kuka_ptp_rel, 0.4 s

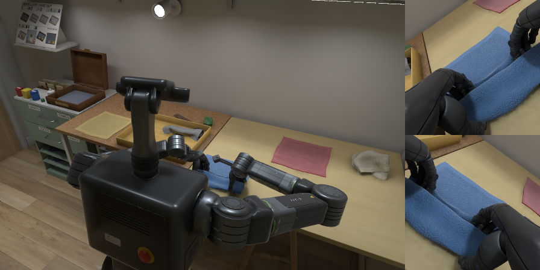R joints 80 44 -88 117 43 -64 76, 484 -83 779, -6 19 -98, 99 16 -3, 53, tips 15 13 125, 21 80 126, 4 81 125, -12 81 122, -28 83 109. L joints 56 33 -58 115 35 -80 61, 486 60 780, -6 -19 -98, -99 15 3, 52, tips 15 -13 124, 21 -80 125, 4 -80 125, -12 -81 121, -28 -83 110. Torso joints 199. Base. Camera -379 -359 1602, 76 36 -54, 43 -90 -1

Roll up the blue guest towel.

R: PTP_REL {A1 -2.11, A2 0.50, A3 -0.18, A4 1.81, A5 -8.63, A6 0.55, A7 2.80}
R: GRIP(52.7)
L: PTP_REL {A1 -1.82, A2 0.69, A3 -0.91, A4 1.89, A5 -6.76, A6 2.82, A7 0.99}
L: GRIP(52.0)
